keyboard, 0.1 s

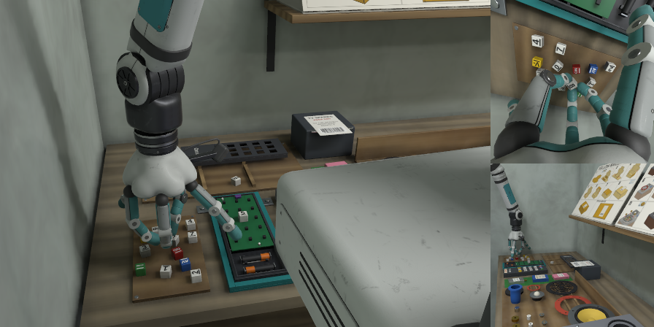R -124 417 570, 0 100 0, -42 0 -91, 15, tips 0 -15 147, 105 -34 135, 9 13 147, -9 13 147, -107 -34 135. Base. Camera 1289, 0 46 89, 100 0 0

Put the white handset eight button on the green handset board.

> d6 r2 w3 e10 x14
